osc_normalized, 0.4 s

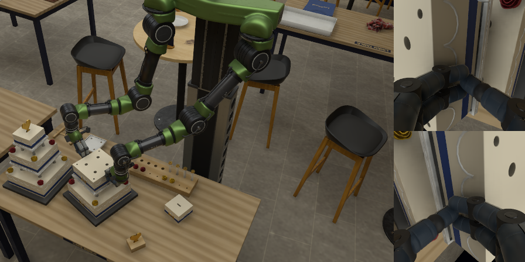R 467 -417 936, 25 61 -75, 24 71 66, 0, tips 0 -10 144, 12 -2 143, -12 -1 144. L 523 -234 938, -20 -62 -76, 27 71 -66, 0, tips 0 9 145, 12 1 144, -12 2 143. Base. Camera 1471 528 2293, -70 -26 -66, -41 91 7

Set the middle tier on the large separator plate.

[0.002, -0.001, -0.027, 0.000, 0.000, 0.000, 1.00, 0.000, 0.000, 0.000, 0.000, 0.000, 0.000, 0.000, 0.000, 0.000, 0.001, -0.002, -0.026, 0.000, 0.000, 0.000, 1.00, 0.000, 0.000, 0.000, 0.000, 0.000, 0.000, 0.000, 0.000, 0.000, 0.000, 0.000, 0.000]
